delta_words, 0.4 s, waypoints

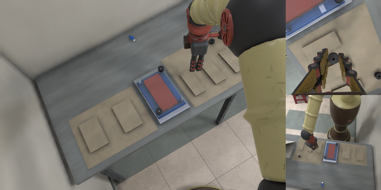R 104 809 509, 0 100 0, -6 0 100, 24. Base. Camera 900, -12 90 43, 99 13 0

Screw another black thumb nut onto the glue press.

R left 25 up 1 near 57 ccw 44 close 10 B501500500
